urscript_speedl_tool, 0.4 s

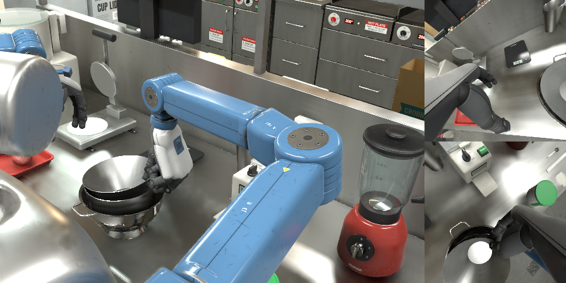R -143 723 1112, -57 77 29, 69 64 -34, 0, tips 19 56 176, 32 73 178, 7 74 177, -14 61 79, -31 59 72. L -410 673 1289, -5 99 -15, -32 -16 -94, 115, tips 21 2 177, 34 -135 178, 9 -134 178, -14 -57 93, -30 -55 85. Camera 906, 1 48 88, 100 -2 0

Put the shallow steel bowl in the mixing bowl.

speedl(in_tool([0.000, -0.006, -0.007, -0.02, 0.00, 0.00]), a=5) # right
rq_move(255) # right
set_thumb([-0.017, -0.068, 0.028]) # right
set_index([0.005, 0.035, 0.015]) # right
set_middle([-0.004, 0.028, 0.013]) # right
set_ring([0.000, 0.000, 0.000]) # right
set_little([0.000, 0.000, 0.000]) # right
speedl(in_tool([-0.023, -0.094, 0.033, 0.63, 0.02, -0.02]), a=5) # left
rq_move(40) # left
set_thumb([0.000, 0.000, 0.000]) # left
set_index([0.000, 0.000, 0.000]) # left
set_middle([0.000, 0.000, 0.000]) # left
set_ring([0.000, 0.000, 0.000]) # left
set_little([0.000, 0.000, 0.000]) # left
